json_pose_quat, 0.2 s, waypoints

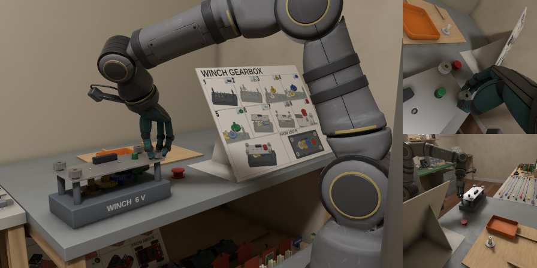R 445 92 101, 0 0 -100, 27 -96 0, 18, tips 13 22 104, 20 52 106, 6 53 105. Base. Camera -160 508 290, 73 -65 -20, -67 -75 -1
{"arm": {"position": [0.445, 0.092, 0.101], "rotation": [0.001, -0.991, -0.135, -0.001], "gripper": 0.018, "thumb": [0.013, 0.022, 0.104], "index": [0.020, 0.052, 0.106], "middle": [0.006, 0.053, 0.105]}, "base": [0.000, 0.000, 0.000]}

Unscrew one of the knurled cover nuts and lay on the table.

{"arm": {"position": [0.445, 0.093, 0.101], "rotation": [0.001, -0.945, -0.326, 0.000], "gripper": 0.002, "thumb": [0.013, 0.030, 0.102], "index": [0.020, 0.048, 0.104], "middle": [0.006, 0.050, 0.104]}}
